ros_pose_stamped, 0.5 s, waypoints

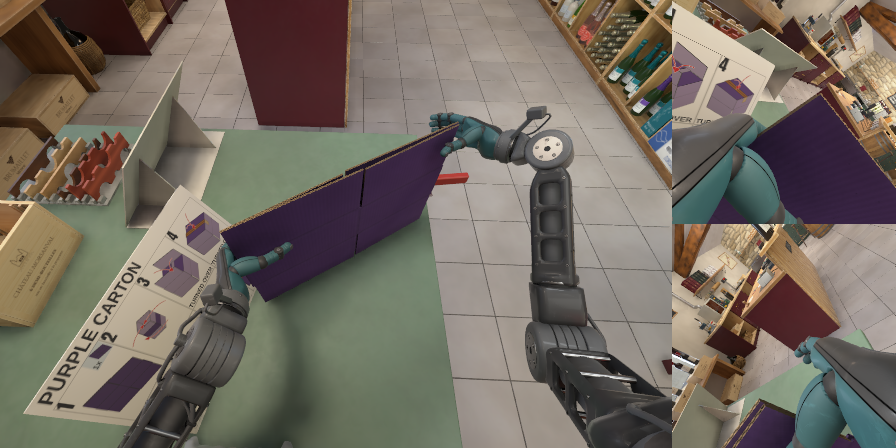R 599 -440 297, 46 86 -22, 81 -50 -29, 96, tips 15 -36 106, 21 130 107, 4 131 108, -13 131 104. L 526 -29 258, 40 -89 -22, -84 -45 31, 81, tips 15 1 125, 21 -95 126, 4 -95 125, -12 -95 121. Base. Head -25 58. Camera 222 -29 755, 48 -22 -85, -42 -91 0
right_pose: {position: {x: 0.5990, y: -0.4397, z: 0.2970}, orientation: {x: -0.722, y: -0.299, z: -0.480, w: 0.398}}
right_gripper: {position: 0.0960}
right_thumb: {thumb_x: 0.0154, thumb_y: -0.0365, thumb_z: 0.1060}
right_index: {index_x: 0.0214, index_y: 0.1299, index_z: 0.1071}
right_middle: {middle_x: 0.0041, middle_y: 0.1306, middle_z: 0.1084}
right_ring: {ring_x: -0.0125, ring_y: 0.1306, ring_z: 0.1041}
left_pose: {position: {x: 0.5264, y: -0.0293, z: 0.2580}, orientation: {x: 0.715, y: -0.314, z: 0.464, w: 0.418}}
left_gripper: {position: 0.0807}
left_thumb: {thumb_x: 0.0153, thumb_y: 0.0009, thumb_z: 0.1246}
left_index: {index_x: 0.0208, index_y: -0.0946, index_z: 0.1258}
left_middle: {middle_x: 0.0040, middle_y: -0.0948, middle_z: 0.1253}
left_ring: {ring_x: -0.0125, ring_y: -0.0952, ring_z: 0.1215}
base: {forward: 0.0000, left: 0.0000, turn_left: 0.000}
head: {pan: -0.437, tilt: 1.014}

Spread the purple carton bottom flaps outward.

right_pose: {position: {x: 0.5934, y: -0.4157, z: 0.2728}, orientation: {x: -0.725, y: -0.293, z: -0.484, w: 0.393}}
right_thumb: {thumb_x: 0.0153, thumb_y: -0.0366, thumb_z: 0.1058}
right_index: {index_x: 0.0214, index_y: 0.1301, index_z: 0.1074}
right_middle: {middle_x: 0.0042, middle_y: 0.1307, middle_z: 0.1083}
right_ring: {ring_x: -0.0124, ring_y: 0.1303, ring_z: 0.1048}
left_pose: {position: {x: 0.5388, y: -0.0222, z: 0.2576}, orientation: {x: 0.715, y: -0.314, z: 0.464, w: 0.418}}
left_gripper: {position: 0.0960}
left_thumb: {thumb_x: 0.0144, thumb_y: 0.0357, thumb_z: 0.1064}
left_index: {index_x: 0.0208, index_y: -0.1263, index_z: 0.1090}
left_middle: {middle_x: 0.0040, middle_y: -0.1299, middle_z: 0.1080}
left_ring: {ring_x: -0.0125, ring_y: -0.1296, ring_z: 0.1062}
base: {forward: 0.0001, left: 0.0002, turn_left: 0.000}
head: {pan: -0.428, tilt: 1.013}
